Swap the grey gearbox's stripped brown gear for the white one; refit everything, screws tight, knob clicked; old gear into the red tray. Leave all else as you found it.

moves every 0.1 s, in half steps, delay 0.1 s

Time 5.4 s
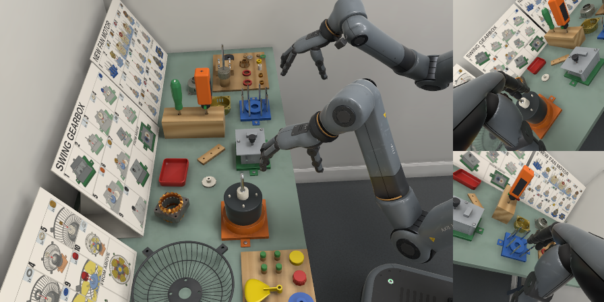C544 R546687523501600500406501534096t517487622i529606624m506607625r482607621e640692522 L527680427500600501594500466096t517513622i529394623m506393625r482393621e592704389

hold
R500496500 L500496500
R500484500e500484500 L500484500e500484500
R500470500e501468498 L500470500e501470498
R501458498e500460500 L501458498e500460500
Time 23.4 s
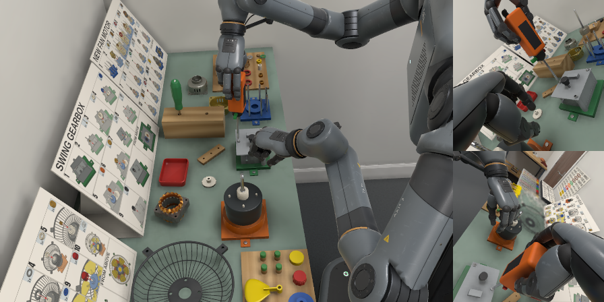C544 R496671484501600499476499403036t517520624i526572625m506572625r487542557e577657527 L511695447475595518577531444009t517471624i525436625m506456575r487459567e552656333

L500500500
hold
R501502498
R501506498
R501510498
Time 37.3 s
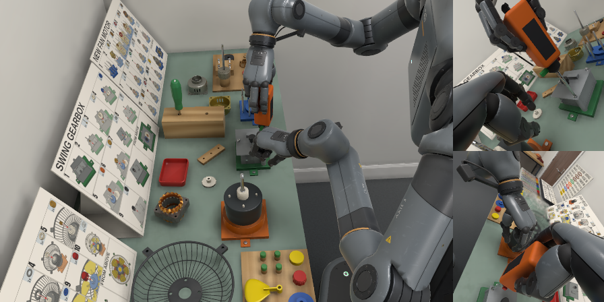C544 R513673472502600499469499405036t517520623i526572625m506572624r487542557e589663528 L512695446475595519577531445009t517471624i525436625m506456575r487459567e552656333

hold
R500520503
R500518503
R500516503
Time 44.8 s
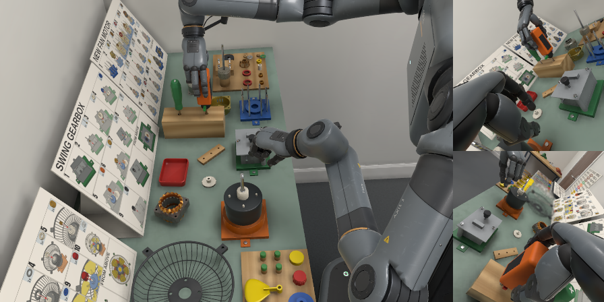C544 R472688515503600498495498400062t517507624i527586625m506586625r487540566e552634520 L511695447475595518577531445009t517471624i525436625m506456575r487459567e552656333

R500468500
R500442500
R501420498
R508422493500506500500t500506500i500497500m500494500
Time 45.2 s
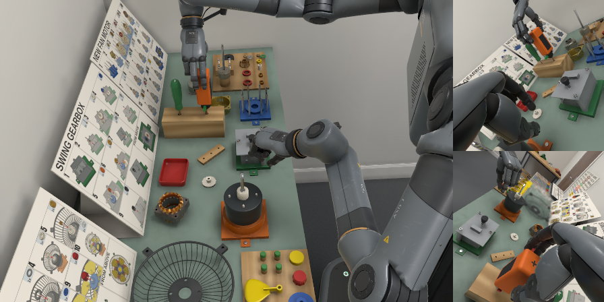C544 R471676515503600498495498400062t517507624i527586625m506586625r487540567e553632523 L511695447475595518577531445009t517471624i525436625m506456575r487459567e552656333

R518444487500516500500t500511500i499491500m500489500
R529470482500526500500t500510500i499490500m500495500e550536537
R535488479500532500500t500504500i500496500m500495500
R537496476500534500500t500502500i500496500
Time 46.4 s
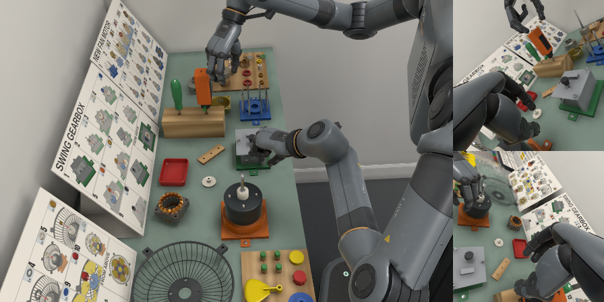C544 R491672501501600499431500428041t517518624i526575625m506575624r487540567e586655535 L511695447475595519577531444009t517471624i525436625m506456575r487459567e552656333

R517526488500532500500
R518528487500534500500
R518530487500534500500
R518534487500534500500
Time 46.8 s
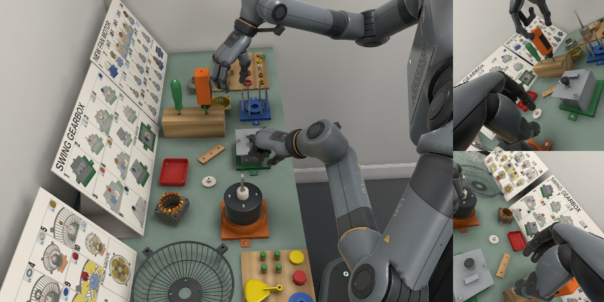C544 R495678498501600499414500448041t517518624i526575625m506575624r487540567e595661532 L511695447475595518577531445009t517471624i525436625m506456575r487459567e552656333

R517534488500534500500
R517534488500532500500
R518534487501532498500
R518534487501534498500
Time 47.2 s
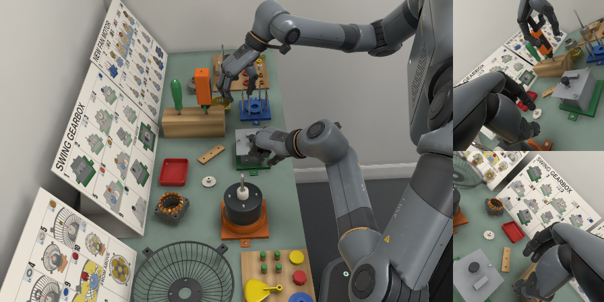C544 R499686496501600499404501472041t517518624i526575625m506575624r487540567e602667528 L511695447475595518577531445009t517471624i525436625m506456575r487459567e552656333

R517534488500534500500
R517534485500534500500
R518534487501534498500
R517530488501534498500
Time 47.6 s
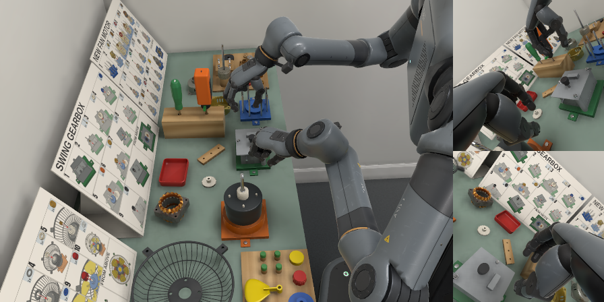C544 R503693493501600499400501498041t517518624i526575625m506575624r487540567e607672521 L511695446475595518577531445009t517471624i525436625m506456575r487459567e552656333

R513528490500532500500
R510530490500526500500
R511538493500516500500
R507542495
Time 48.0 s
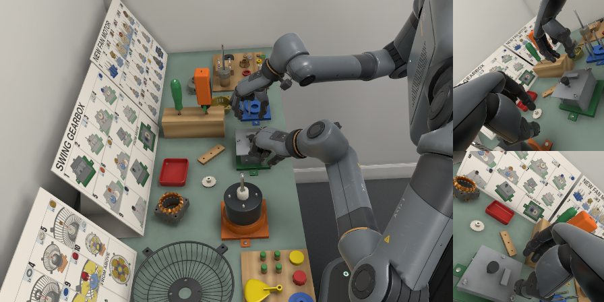C544 R505699491501600498401501517041t517518624i526575625m506575624r487540567e610675516 L511695446475595518577531445009t517471624i525436625m506456575r487459567e552656333

R502542497500502500500
R500528500
R502512501
hold
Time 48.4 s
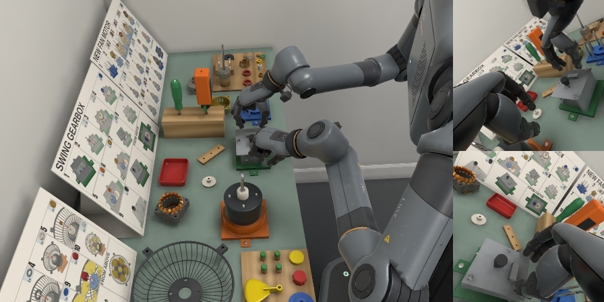C544 R506706491501600498402501519041t517518624i526575625m506575624r487540567e613676514 L511695447475595518577531445009t517471624i525436625m506456575r487459567e552656333

R500500500
hold
R498506499
R500518497
R498526496503500500500
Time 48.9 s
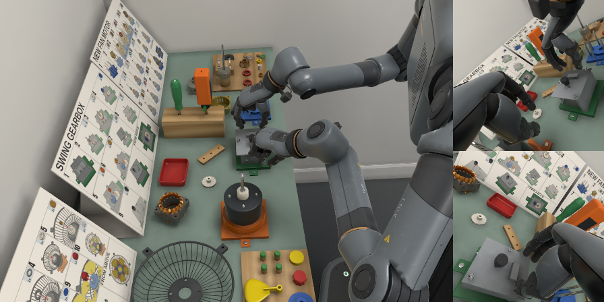C544 R506707491501600499402501519041t517518624i526575625m506575624r487540567e614676514 L511695447475595518577531445009t517471624i525436625m506456575r487459567e552656333

R499526494
R500524497
R500520500
R500514500
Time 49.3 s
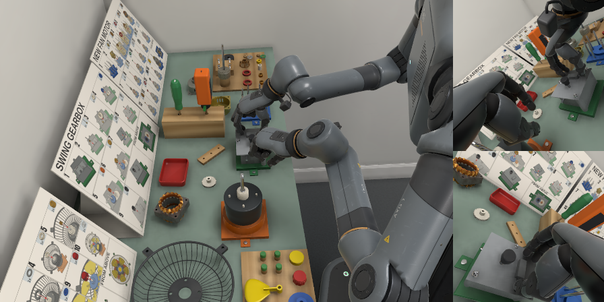C544 R506713490501600500402501519041t517518624i526575625m506575624r487540567e614676513 L511695446475595518577531445009t517471624i525436625m506456575r487459567e552656333

hold
Rt500501500
Rt500503500i500497500m500497500
Rt500505500i500495500m500495500
hold
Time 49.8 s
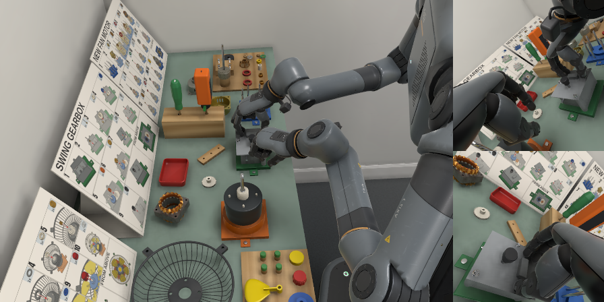C544 R506714490501600500402501519039t517518624i526574625m506573624r487540567e614676513 L511695446475595519577531445009t517471624i525436625m506456575r487459567e552656333

Rt500506500i499495500m500495500
Ri499495500m500495500
Rt500506500i499495500m500495500
Rt501506500i500499500m500495500
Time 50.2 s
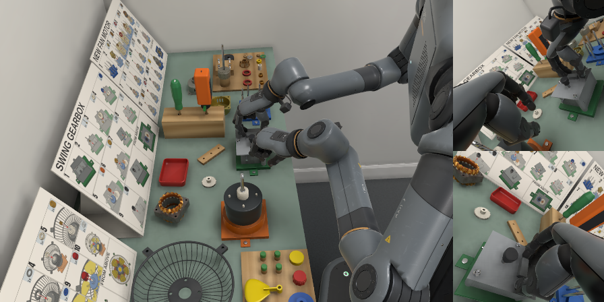C544 R506714490501600500402501519030t516521624i526569625m506567624r487540567e614676513 L511695446475595519577531445009t517471624i525436625m506456575r487459567e552656333

Rt501507499m500495500
Rt501507499m500495500
Rt501502499m500495500
Rm500495500
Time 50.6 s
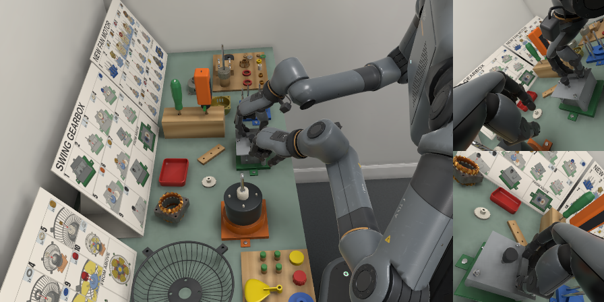C544 R506714490501600500402501519025t516524624i526569625m506561625r487540567e614676513 L512695446475595519577531445009t517471624i525436625m506456575r487459567e552656333

Rm500495500
Rm500495500
Rt500501500m500495500
Rt501506499i500497499m500498499r500500499
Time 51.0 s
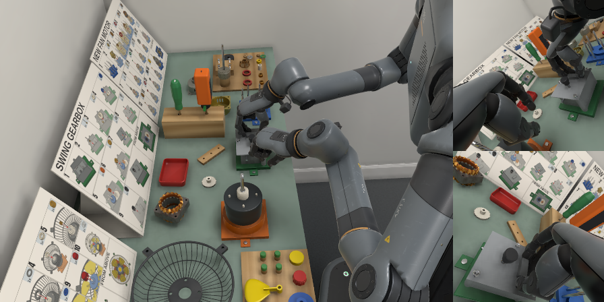C544 R506714490501600500402501519022t516523623i525569625m506554625r487540567e614676513 L511695446475595519577531445009t517471624i525436625m506456575r487459567e552656333

Rt502517497i499491498m500495497r500500497
Rt503527492i499486496m500491494
Rt503528491i499485496m500491495r500500497
Rt504528490i499483495m500493496r500500497
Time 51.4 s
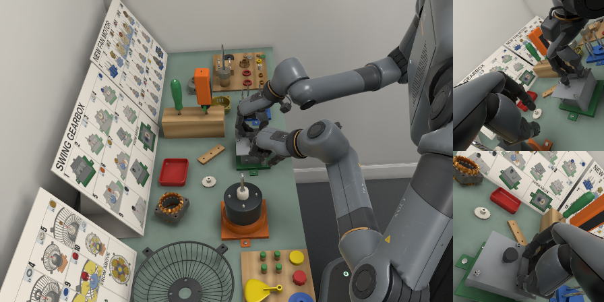C544 R506714490501600500402501519014t516527623i525569625m506546620r487540564e614676513 L512695446475595519577531445009t517471624i525436625m506456575r487459567e552656333

Ri498482495m500497499r500500497
Rr500500497
Ri498481495m500501501r500500497
hold
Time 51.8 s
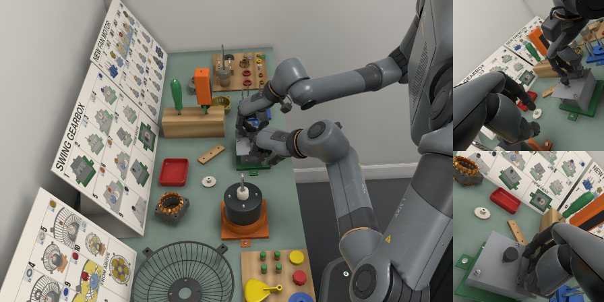C544 R506714490500600500402500519012t516528623i526569625m506543619r487540560e615676512 L512695446475595519577531445009t517471624i525436625m506456575r487459567e552656333

Rr500501498
hold
hold
Ri498482494r500501499
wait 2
R502504501i498481494r500501499
R503500500
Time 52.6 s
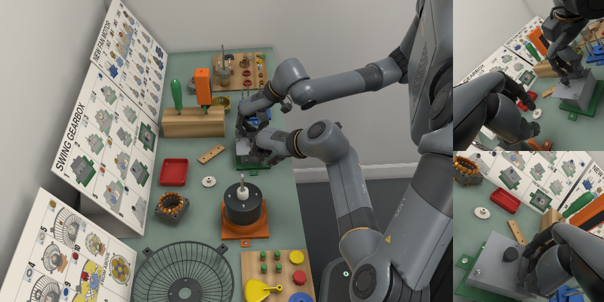C544 R506714490500600500402500519012t516528623i526570625m506544619r487542557e615676512 L512695446475595519577531445009t517471624i525436625m506456575r487459567e552656333

R502496501498498499500
R502490501496498499500
R502484501494500501500
R502480501494500501500
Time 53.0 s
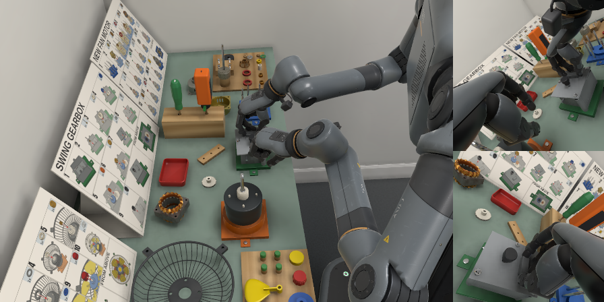C544 R506712490500600497402501518012t515529622i526570625m506544619r486543557e615676513 L511695446475595518577531445009t517471624i525436625m506456575r487459567e552656333

R502474501
R500466500
R500450500t506524492i498478494
R502438501
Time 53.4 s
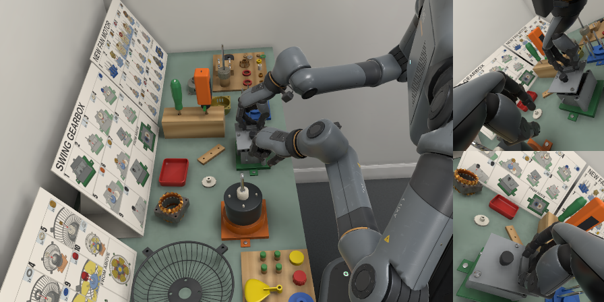C544 R507704490500600495402501518011t516529623i526570625m506544619r486543557e614676514 L511695446475595518577531445009t517471624i525436625m506456575r487459567e552656333

R501434506
R503440512
R506458525500490500500
R507478536500478500500
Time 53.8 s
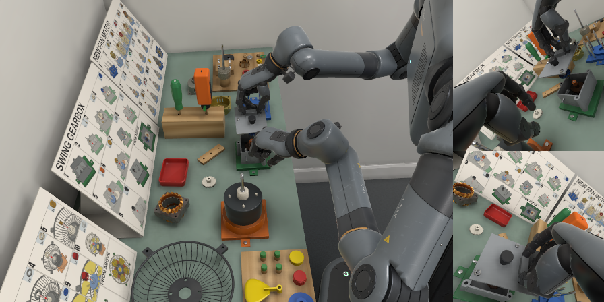C544 R507692493500600496401501515011t516530623i526571626m506544620r486543557e612674517 L511695446475595519577531445009t517471624i525436625m506456575r487459567e552656333

R510492549500474500500
R512500558500472500500 L501502506498500499500
R511502560500472500500 L495508522495500496500
R511504560500472500500 L491514544495500493500
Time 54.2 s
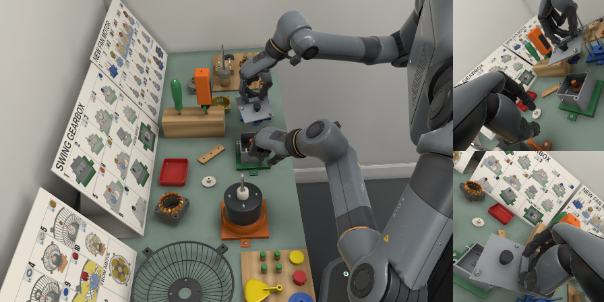C544 R510691505501600496400501494011t516530623i526571626m506544620r486543557e616669526 L511696448476596517578529444009t517471624i525436625m506456575r487459567e550657336

R511504560497472500500 L485522570492498488500e461530578
R511504563497472500500 L483530589490498484500e451528604
R510504562500472500500 L482532600488498483500
R511502557500474500500i498476492 L482532600488498483500
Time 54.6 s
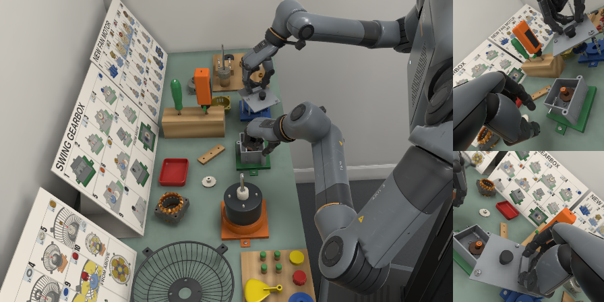C544 R512692518502600496404501472011t516530623i526571626m506544620r486543557e620663533 L508702467487599510581516444009t517471624i525436625m506456575r487459567e541663357

R509500543500480500500 L482530596488498483500
R506500528500488500500 L484528587490498484500
R503500512500494500500 L490526558495498491500
L494524526498498496500e495496532
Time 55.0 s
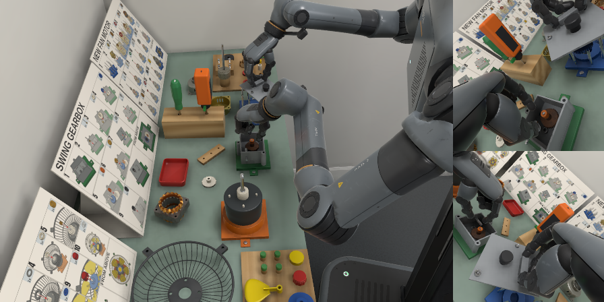C544 R513692525502600496408501462011t516530623i526571626m506544620r486543557e621660537 L505709485498600502583502444009t517471624i525436625m506456575r487459567e537664379

L498516506
L498504499
hold
hold
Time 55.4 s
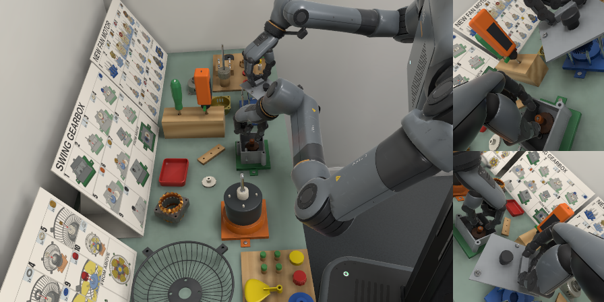C544 R513692525503600496408501462011t516530623i526571626m506544620r486543557e620660537 L504711486499600502583502444009t517471624i525436625m506456575r487459567e536664380

L499510502
L499520502
L500522500
L500518500
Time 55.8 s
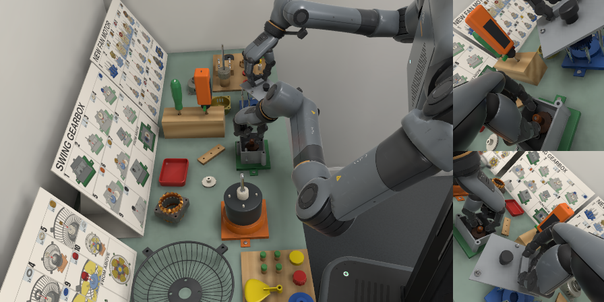C544 R513692525503600496408501462011t516530623i526571626m506544620r486543557e620660537 L504714486499600502583502444009t517471624i525436625m506456575r487459567e537664380

hold
hold
hold
Lt500495500i500505500
hold
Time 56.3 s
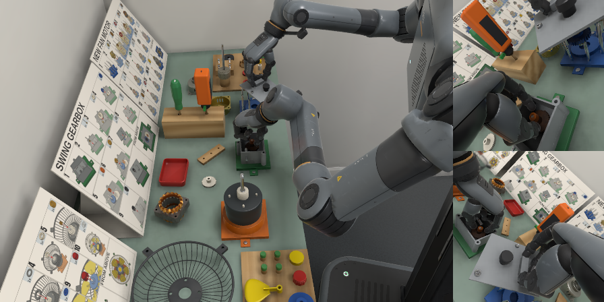C544 R513692525503600496408501462011t516530623i526571626m506544620r486543557e620660537 L504715486499600502583502444008t517470624i525436625m506456575r487459567e537665380

Lt500497500i500503500
Lt500496499i499505499m500500499r500500499
Lt500493498i499507498m500500497r500500497
hold
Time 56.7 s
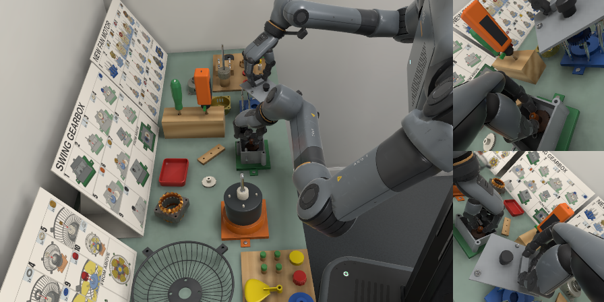C544 R513692525503600496408501462011t516530623i526571626m506544620r486543557e620660537 L504715486499600502583502444001t517466623i525441625m506456574r487459566e537665380

Rm500501501 Lm500500497r500500497
Lt502494499m500500497r500500497
Lm500500497r500500497
L500500500m500500497r500500497
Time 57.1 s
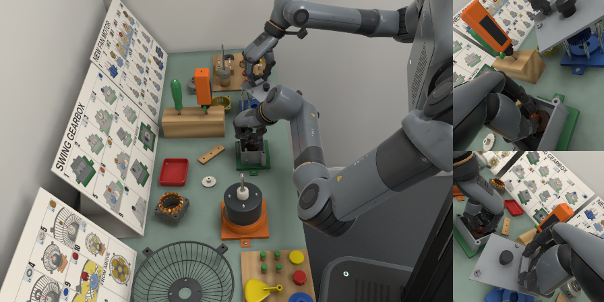C544 R513692525503600496408501462012t516530623i526571626m506545620r486543557e620660537 L504715486499600502583502444000t517466623i525441625m506456570r487459562e537665380

hold
L500496500t501496499m500500497r500499498
L501490498i500504499m500500498
L498476496t501497499r500499500
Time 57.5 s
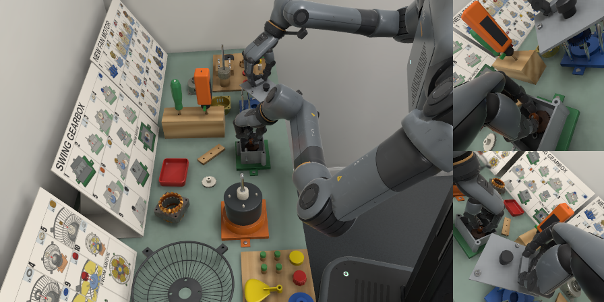C544 R513692525503600496408501462012t516530623i526571626m506545620r486543557e620660537 L504714486499600502583502444001t517466623i525441625m506456567r487459559e537665380

L492462494i500503499m500500501r500500501
L472464483m500500502r500500502
L444482468498500499500t501498499m500500503
L424496457t501496499i500504499
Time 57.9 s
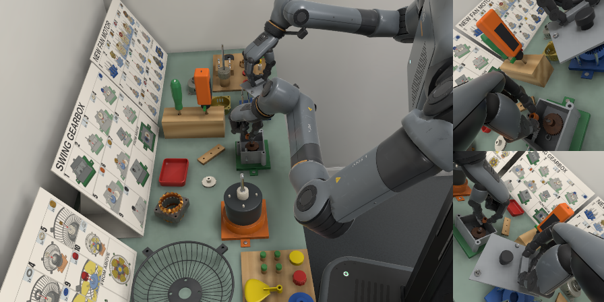C544 R513692525503600496408501462012t516530623i526571626m506545620r486543557e620660537 L498708482499600501583502444001t517466623i525441625m506456568r487458561e535662377

L418504452t501494499i500505498m500500499e478478467
L434514460i499506498r500500499e484482475
L457532474m500500497r500500498
L480548487
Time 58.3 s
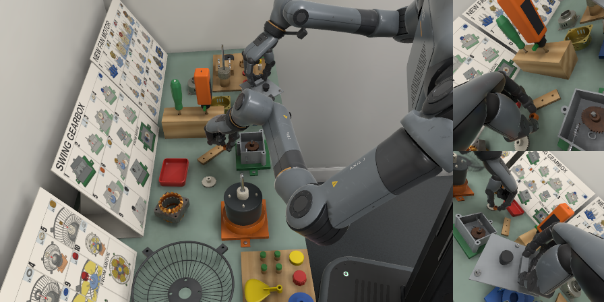C544 R513692525503600496408501462012t516530623i526571626m506545620r486543557e620660537 L483712474499600501583501444000t517466624i525441625m506456567r487458560e532659372

R502500501 L494556495
L500554500t501496499i500504499
Rt506523492i498476492 L500550500m500500501
L500536500t500497499i500503499r500500501
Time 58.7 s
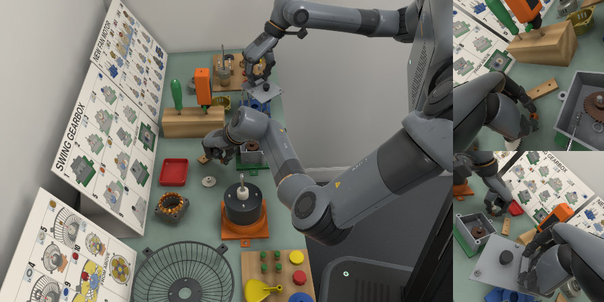C544 R513692525503600496408501462012t516530623i526571626m506545620r486543557e620660536 L482724473499600501583501444001t517466624i525441625m506456566r487458559e535662374

L501524498t500498499m500500502r500500502
L503514500i500502499m500500503r500501503
Li500503499
Lt501494499i499505499m500500501
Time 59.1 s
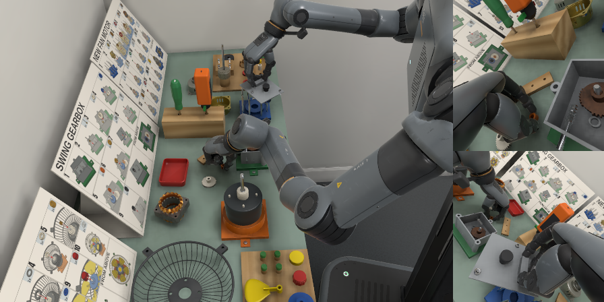C544 R513692525503600496408501462012t517530623i526571625m506545620r486543557e620660536 L483727473499600501583501444001t516466623i525441625m506456569r487459562e536663375

Li499506498m500500499r500499499
Lm500500497r500499498
Lt501497499i500503499m500500499r500500499
Lt500500499i500499500m500500501r500501501
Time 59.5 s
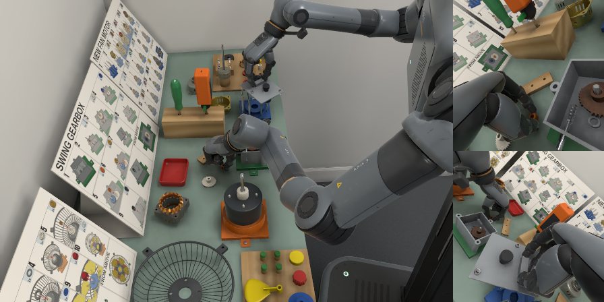C544 R513692525503600496408501462012t517530623i526571625m506545620r486543557e620660536 L483727473499600501583501444001t516466624i525442625m506456567r487459560e536663375

Lt500501500i500499500m500500502
Lt500502500i500498500
Lt500503500i500498500
Rt504522493m500499500 Lt500503500i500497500
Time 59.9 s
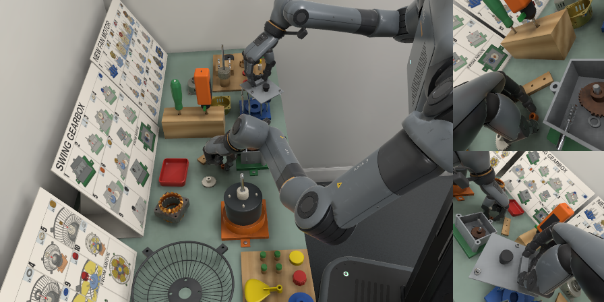C544 R513692525503600496408501462012t517530623i526571625m506545620r486543557e620660536 L483727473499600501583501444004t516468623i525439625m506456569r487459562e536663375

Lt500503500i500497500m500500502r500500502
Lm500500504r500500503
Lm500500504r500500504
Lt501501500m500500503
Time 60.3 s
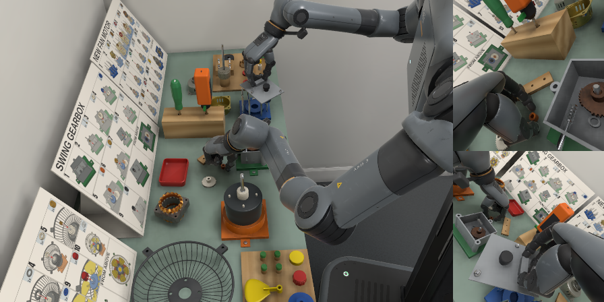C544 R513692525503600496408501462012t516529623i526570625m506544620r486543557e620660536 L483727473499600501583501444008t516471623i525436625m506456573r487460565e536663375

L500490500
L500472500m500500501
L500456500e484486488
L500444500
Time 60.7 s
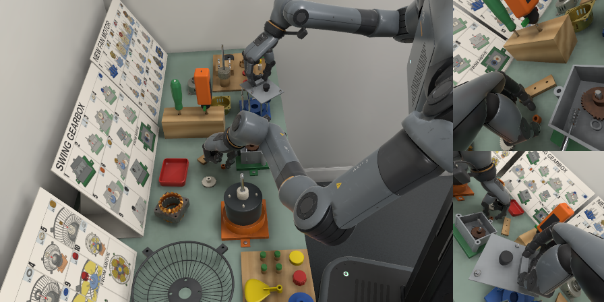C544 R513692525503600496408501462012t516529623i526570625m506544620r486543557e620660537 L483722473499600501583502444009t517471623i525436625m506456574r487459566e534662373

L502440501
L508440506r500500501
L524450514
L552468528
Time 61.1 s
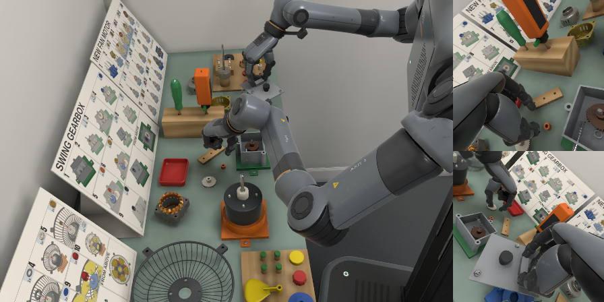C544 R513692525503600496408501462012t516529623i526570625m506544620r486543557e620660537 L485709475499600501583501444009t517471623i525436625m506456575r487459567e532659372

L570482540
L578492544e512512530
L569502539e512510527
L552514528
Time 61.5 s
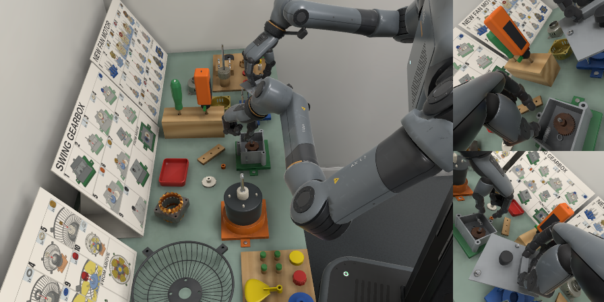C544 R513692525503600496408501462012t516529623i526570625m506544620r486543557e620660537 L501707484499600501583502444009t517471623i525436625m506456575r487459567e534662378

L532526518
L513532506
L503524500
hold
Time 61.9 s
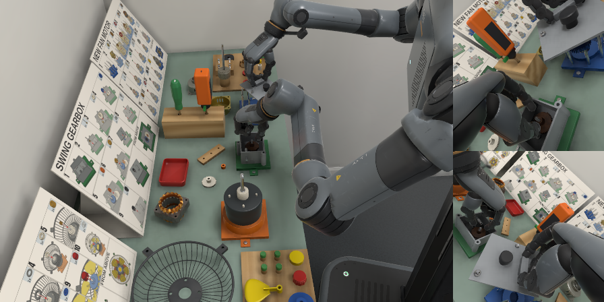C544 R513692525503600496408501462012t516529623i526570625m506544620r486543557e620660537 L505713486499600501583501444009t517471623i525436625m506456575r487459567e537664380

hold
L500500500
hold
L500506500
L497516500
L497522500
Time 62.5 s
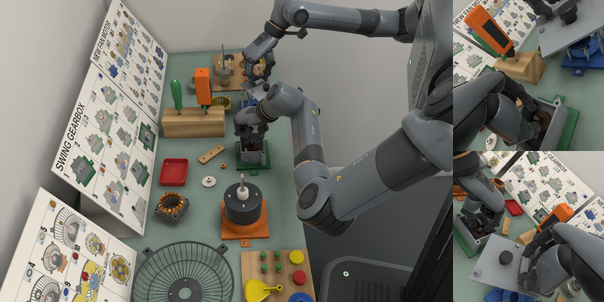C544 R513692525503600496408501462012t516529623i526570625m506544620r486543557e620660537 L505714486499600501583501444009t517471623i525436625m506456575r487459567e537665381

L500522500
L500516500
L500508500
hold
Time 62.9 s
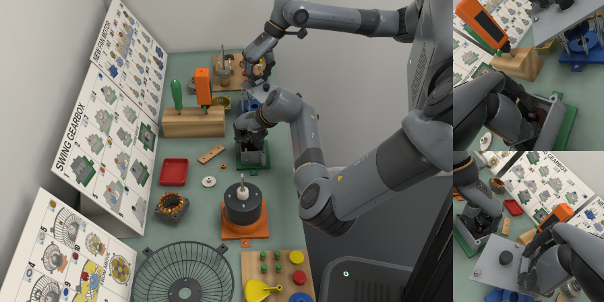C544 R513692525503600496408501462012t516529623i526570625m506544620r486543557e620660537 L504718486499600501583501444009t517471623i525436625m506456575r487459567e538665381

hold
Lt500496500i500505500
hold
Lt500496500
Lt500499500
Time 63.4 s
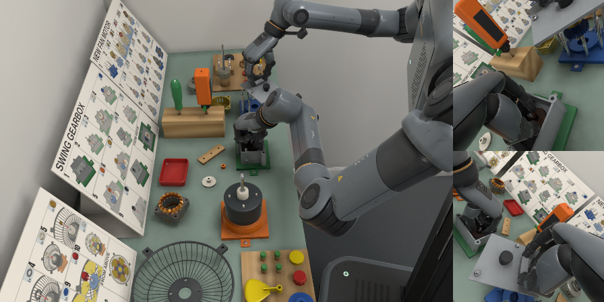C544 R513692525503600496408501462012t516529623i526570625m506544620r486543557e620660537 L504718486499600501583501444004t517468623i525440625m506456575r487459567e538665381

Lt500495499i499506498m500500498r500500498
Lt500497499i500505499m500500497r500500497
Lt500497499i500504499m500500497r500500497
Lm500500497r500500497
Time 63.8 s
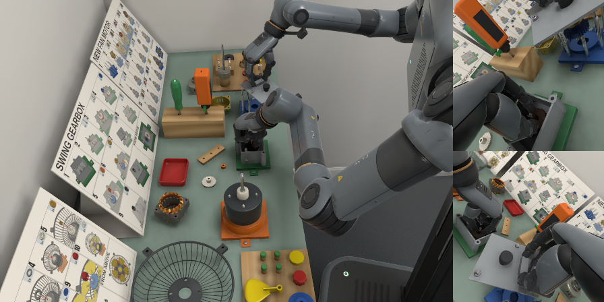C544 R513692525503600496408501462012t516529623i526570625m506544620r486543557e620660537 L504718486499600501583501444002t517467623i524442625m506456572r487459564e538665381

Lm500500497r500500497
hold
hold
L501492498
